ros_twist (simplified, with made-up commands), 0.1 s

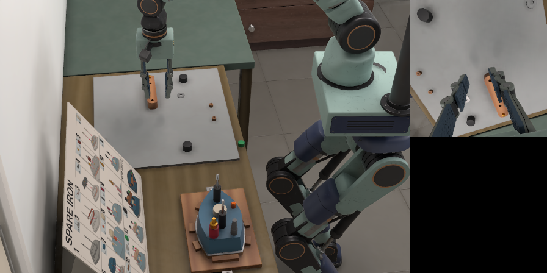R 532 -24 877, 0 0 -100, 100 1 0, 42. Base. Camera 420 1418 1988, -1 -75 -66, -100 1 1

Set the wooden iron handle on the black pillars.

twist: {linear: {x: 0.062, y: -0.179, z: -0.048}, angular: {x: 0.01, y: -0.03, z: 0.30}}
gripper: {position: 0.042}
cmd_vel: {linear: {x: 0.000, y: 0.000}, angular: {z: 0.00}}
